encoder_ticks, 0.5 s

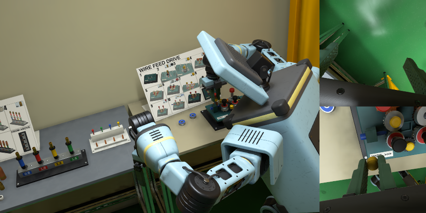R joints 125 51 -79 120 -80 102 108, 431 -219 151, -1 -1 -100, -61 -80 1, 18. L joints 27 109 25 116 117 -100 33, 373 421 248, 0 0 -100, 0 100 0, 110. Torso joints 359. Base. Camera -249 1123 1118, 51 -67 -54, -84 -53 -14
3469,2625,1155,3415,1141,3206,3278,18,2359,3294,2333,3365,3381,912,2423,110,359,0,0,2048

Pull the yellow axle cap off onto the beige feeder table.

3400,2462,1078,3341,1026,3118,3345,0,2358,3293,2333,3365,3381,913,2424,110,359,0,0,2048
